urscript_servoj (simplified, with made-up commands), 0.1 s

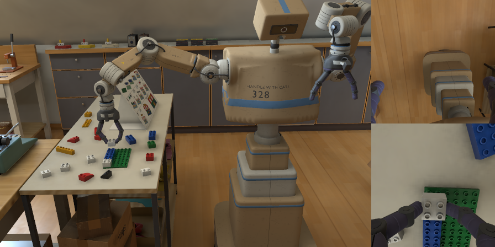R joints -1 115 -32 71 -62 35 -19, 207 -715 56, 1 0 -100, -5 100 0, 25, tips 0 -20 145, 0 21 146. L joints 155 -1 -129 77 -73 67 -114, 389 129 292, 0 0 -100, 0 -100 0, 126, tips 0 75 146, 0 -74 147. Torso joints 373. Base. Camera 1535 -359 666, -93 -2 -38, -1 100 -3
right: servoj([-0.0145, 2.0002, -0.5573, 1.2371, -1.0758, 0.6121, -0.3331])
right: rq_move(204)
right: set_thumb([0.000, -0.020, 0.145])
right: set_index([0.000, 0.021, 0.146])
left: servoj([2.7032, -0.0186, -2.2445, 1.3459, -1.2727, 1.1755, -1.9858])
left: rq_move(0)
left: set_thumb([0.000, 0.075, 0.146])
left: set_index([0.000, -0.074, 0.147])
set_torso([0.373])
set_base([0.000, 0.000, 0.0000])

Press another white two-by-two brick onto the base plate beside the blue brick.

right: servoj([-0.0290, 1.9891, -0.5488, 1.2291, -1.0694, 0.6071, -0.3284])
right: rq_move(234)
right: set_thumb([0.000, 0.002, 0.136])
right: set_index([0.000, -0.012, 0.130])
set_base([0.000, 0.000, -0.0001])
